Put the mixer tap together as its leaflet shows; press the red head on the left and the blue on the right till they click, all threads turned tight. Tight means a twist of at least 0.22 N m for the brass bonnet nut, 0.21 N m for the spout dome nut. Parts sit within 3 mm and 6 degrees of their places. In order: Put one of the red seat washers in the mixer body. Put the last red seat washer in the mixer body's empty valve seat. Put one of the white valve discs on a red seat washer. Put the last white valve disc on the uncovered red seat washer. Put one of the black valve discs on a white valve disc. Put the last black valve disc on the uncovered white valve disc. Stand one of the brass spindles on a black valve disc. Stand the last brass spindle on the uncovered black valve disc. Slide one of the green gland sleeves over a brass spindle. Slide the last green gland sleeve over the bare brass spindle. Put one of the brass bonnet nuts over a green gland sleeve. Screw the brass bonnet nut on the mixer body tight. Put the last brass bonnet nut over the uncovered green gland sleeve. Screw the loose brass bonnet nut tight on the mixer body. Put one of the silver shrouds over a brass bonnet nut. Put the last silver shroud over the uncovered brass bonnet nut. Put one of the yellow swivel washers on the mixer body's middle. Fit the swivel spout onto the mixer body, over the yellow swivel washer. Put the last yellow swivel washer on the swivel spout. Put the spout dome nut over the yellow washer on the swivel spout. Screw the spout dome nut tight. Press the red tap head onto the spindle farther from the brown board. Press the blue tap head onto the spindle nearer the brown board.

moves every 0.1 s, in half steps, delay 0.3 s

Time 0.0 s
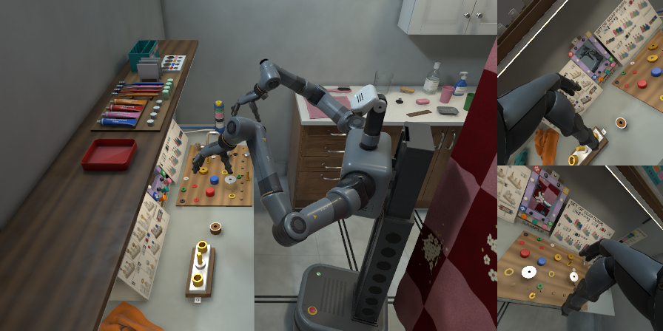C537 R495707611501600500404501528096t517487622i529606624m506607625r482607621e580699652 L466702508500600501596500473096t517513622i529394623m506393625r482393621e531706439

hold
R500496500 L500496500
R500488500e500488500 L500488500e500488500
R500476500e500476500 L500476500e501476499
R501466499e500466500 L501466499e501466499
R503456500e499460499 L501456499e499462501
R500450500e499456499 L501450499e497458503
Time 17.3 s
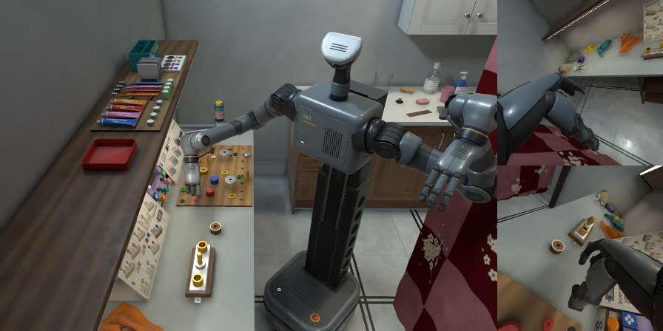C537 R441765547500600499507499400024t517517608i526573609m506544575r487540567e507715624 L621655425499600500568501573096t517513622i529394623m506393625r482393621e677684466

R485538537t501510496i500492497m500500499r500500499
R491526523t500500499i500500501r500499500
R497514511t500500501i500502501m500500501
Rt499498501r500500501
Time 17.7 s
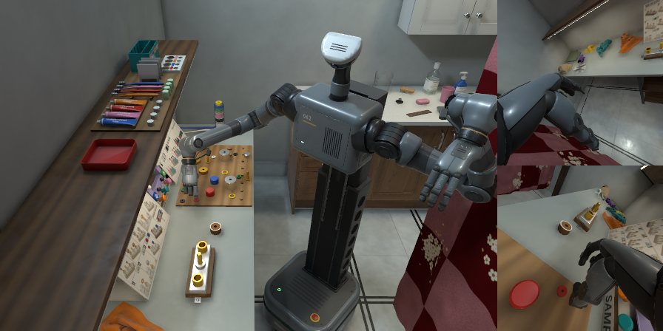C537 R436776558500600499506499400017t518522607i526568608m506544574r487540567e508715624 L621655426499600500568501573096t517513622i529394623m506393625r482393621e677684466

R500500500
hold
hold
hold
hold
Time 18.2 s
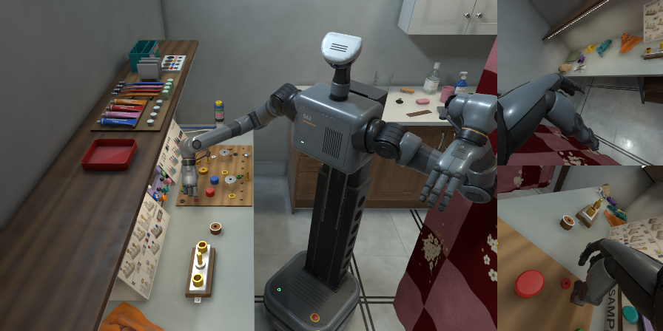C537 R436778560500600500506500400018t517522607i526570609m506544575r487540567e508715624 L621655425499600500568501573096t517513622i529394623m506393625r482393621e677684466

R499506501
R499514504
R499526504
R496534504
R497538503
R499538501
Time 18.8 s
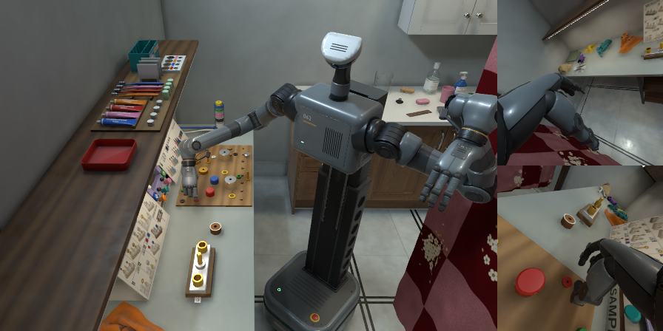C537 R436780560500600500506500400018t517522607i526570609m506544575r487540567e508716624 L621655425499600500568501573096t517513622i529394623m506393625r482393621e677684466

R500532500
R500524500
R500518500
R501514501
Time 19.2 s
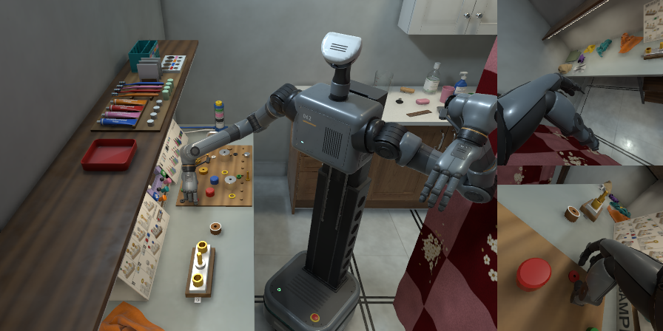C537 R435788561500600500506500400018t517522607i526570609m506544575r487540567e508718621 L621655425499600500568501573096t517513622i529394623m506393625r482393621e677684466

R501514501t500500501
R501514501501500499500
hold
R501514501
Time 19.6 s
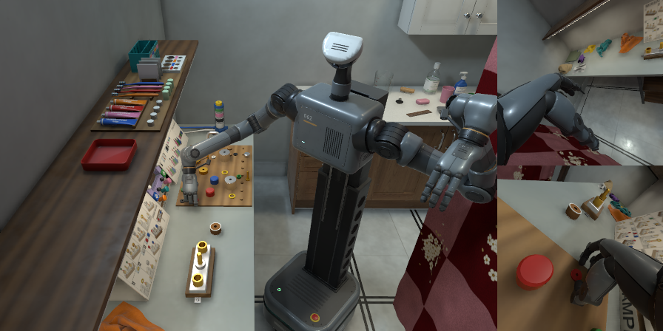C537 R435790561499600499506499400018t517522607i526570608m506544575r487540567e508719620 L621655425499600500568501573096t517513622i529394623m506393625r482393621e677684466

Rt501500502i500501502
R501512501
R501508501
R501502501
R501494501
R501480501
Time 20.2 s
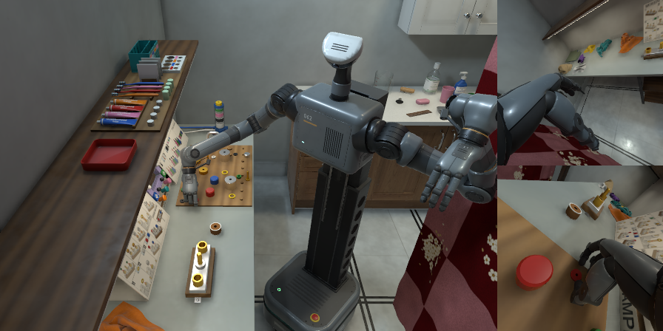C537 R435789561500600500506500400017t517523607i526570609m506544575r487540567e507718620 L621655425499600500568501573096t517513622i529394623m506393625r482393621e677684466

R501468501
R500470500t499500499i500500499
R500478500
hold
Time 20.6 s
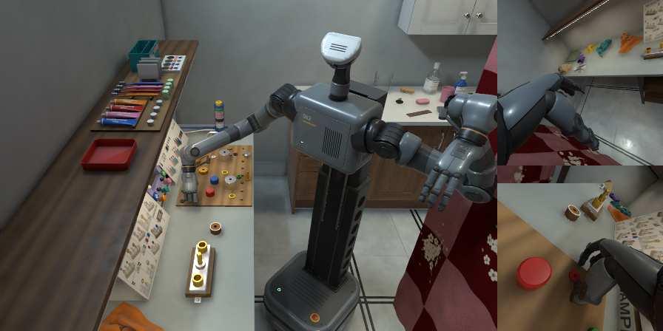C537 R435786561500600500506500400018t518523609i526571610m506544575r487540567e508717622 L620655425499600500568501573096t517513622i529394623m506393625r482393621e677684466

hold
hold
hold
hold
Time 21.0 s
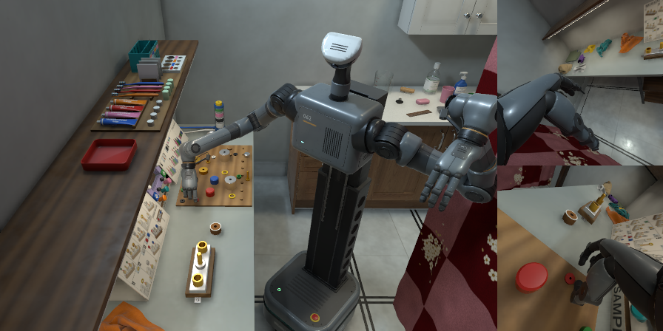C537 R435783561500600500506500400018t517523608i526571609m506544575r487540567e508717623 L621655425499600500568501573096t517513622i529394623m506393625r482393621e677684466

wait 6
R500498500500504500500
R499498501500508500500
R500500503500514500500
R501500501500522500500
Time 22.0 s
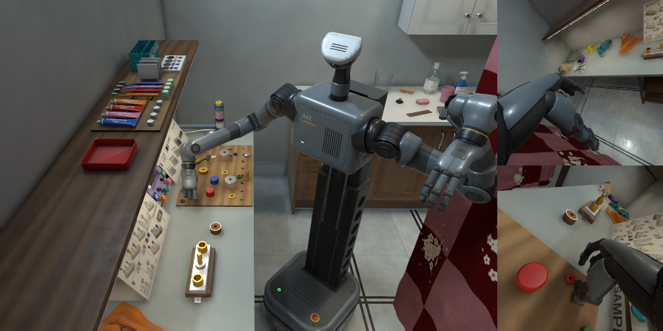C537 R435783561500600500506500400018t517523608i526571609m506544575r487540567e508717623 L621655425499600500568501573096t517513622i529394623m506393625r482393621e677684466

R500498500500528500500
R499498501500532500500
R500500503500534500500
R500500503500536500500
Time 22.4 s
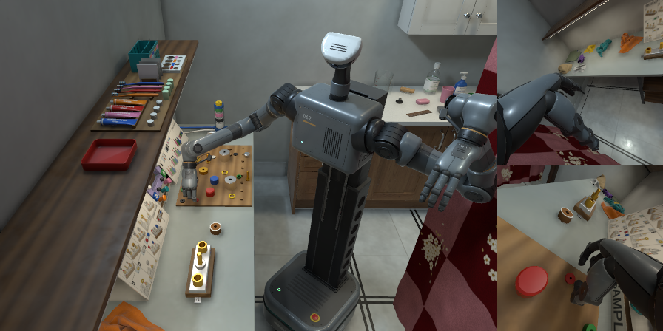C537 R435783561500600500495500400018t517523608i526571609m506544575r487540567e511717623 L621655425499600500568501573096t517513622i529394623m506393625r482393621e677684466

R500500500500534500500
R500500503500532500500
R500500503501528501500
R501502501501524501500
